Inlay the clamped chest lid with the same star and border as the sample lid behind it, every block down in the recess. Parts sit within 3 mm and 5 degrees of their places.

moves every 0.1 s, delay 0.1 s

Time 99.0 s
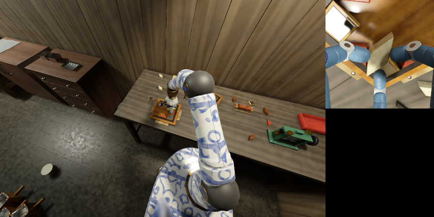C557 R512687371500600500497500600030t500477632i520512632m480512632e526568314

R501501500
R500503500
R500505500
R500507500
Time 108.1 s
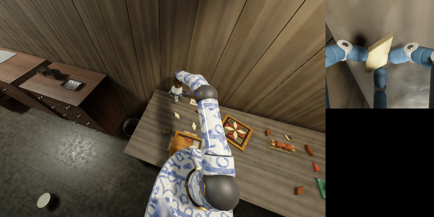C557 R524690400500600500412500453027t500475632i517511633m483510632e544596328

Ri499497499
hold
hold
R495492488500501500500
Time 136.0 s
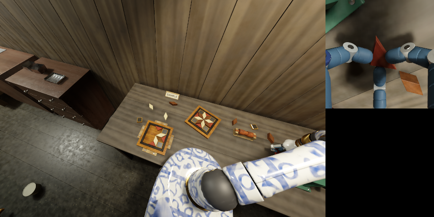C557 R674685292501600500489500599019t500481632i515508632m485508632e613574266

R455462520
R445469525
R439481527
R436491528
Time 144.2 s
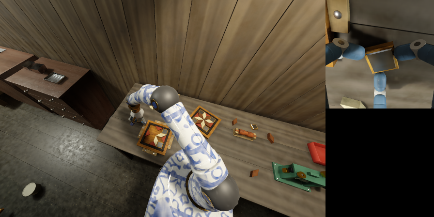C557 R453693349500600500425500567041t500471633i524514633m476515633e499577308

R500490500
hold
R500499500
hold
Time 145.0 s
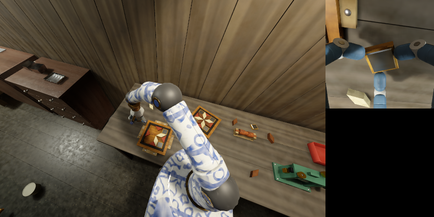C557 R456686347500600500428500569041t500471633i524514633m475515633e502571305

R541489470500521501500
R546498467499524500500
R542504470499522499500
R530510479499514499500
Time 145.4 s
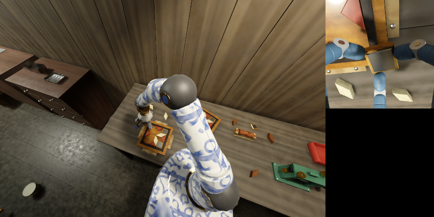C557 R473684334500600500453499588041t500471633i524514633m475515633e508557298

R517514487499507500500
R508510495
R502504498
R500500499500500499500
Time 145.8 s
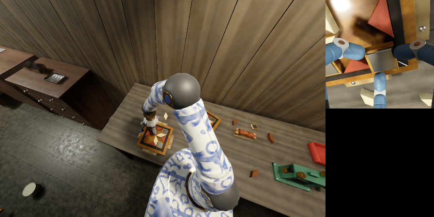C557 R478688331499600500458500591041t500471633i524514633m475515633e509557298

hold
hold
R500501501
R499503502
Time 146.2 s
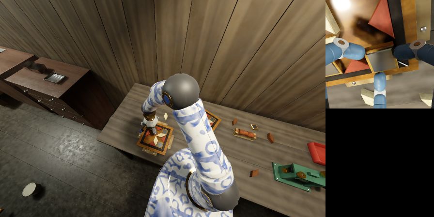C557 R478688331500600500458500591041t500471633i524514633m475515633e508558298

R499504501
R500505500
R501506500
R500506500
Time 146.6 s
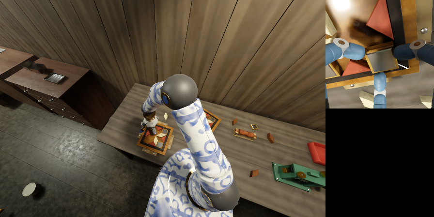C557 R478691331500600500458500591041t500471633i524514633m475515633e507559299

R500505501
R500503502
R500501502
hold
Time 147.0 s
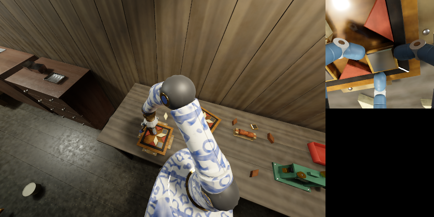C557 R477692332500600500458500591041t500471633i524514633m475514633e507560300

hold
Rt500503499i497498498m503498499
Rt500501500i499499500m501499500
Rt500499500i501500500m499500500
Rt500498500i501501500m499501500
Rt500498500i502502500m498502500
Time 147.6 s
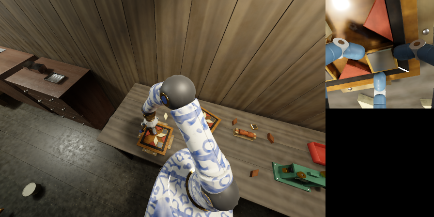C557 R477692332500600500458500591042t500470634i525514633m475514633e507560300

Rt500497500i504502500m497502500
Rt500499499i503501499
hold
R500499500m499500499
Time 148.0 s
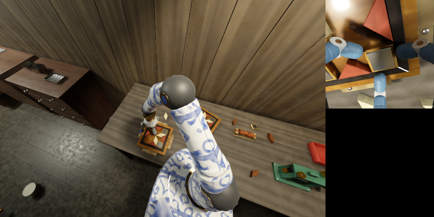C557 R477692332500600500458500591048t500468633i528516633m472516634e507560300

R500495500m500500499
R502490500
R510484500
R521481500
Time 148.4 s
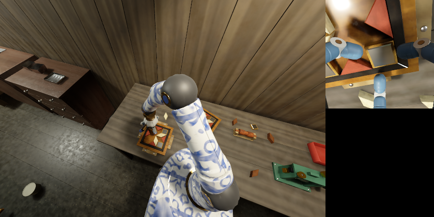C557 R479688332500600500458500591048t500468633i528516633m472516633e509557298

R540484501
R557490501
R567494501
R569495501
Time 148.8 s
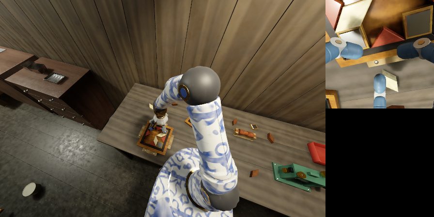C557 R500683332500600500458500591048t500468633i528516633m472516633e523550297

R569495501
R569495501
R568495501
R569495501
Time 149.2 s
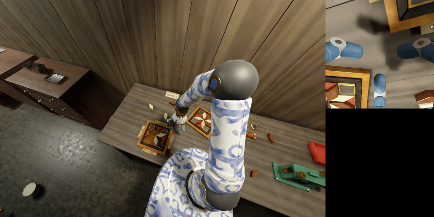C557 R529681333499600500458500591048t500468633i528516633m472516633e541547296

R569495502
R569496501
R568496501
R569495501
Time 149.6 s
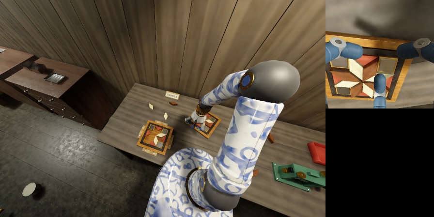C557 R558679334499600500458499591048t500468633i528516633m472516633e558546293

R568495501
R568495501
R568495501
R568495500
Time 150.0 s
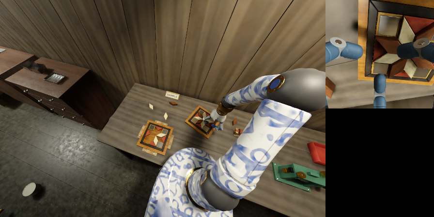C557 R587677335499600500458499591048t500468633i528516633m472516633e573549289

R568495500
R568495501
R568496501
R568497501499500499500
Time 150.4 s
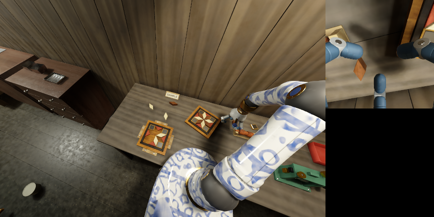C557 R616675335499600500458499591048t500468633i528516633m472516633e587555285

R568499501
R568500501
R568503501
R566507501
